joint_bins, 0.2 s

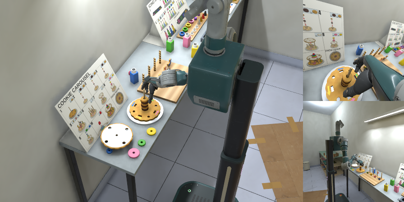R joints -13 27 -24 125 -17 -77 91, 410 -160 128, 27 23 -93, 67 -75 1, 73, tips 15 -4 125, 20 99 126, 6 69 119, -10 40 66, -21 39 60. Torso joints 868. Base. Camera -202 1114 1530, 29 -63 -72, -92 -40 -2

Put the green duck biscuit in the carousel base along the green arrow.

128 128 128 128 128 128 128 255 128 128 128 128 129 128 129 137 128 128 128 128 128 128 128 128 128 128 128
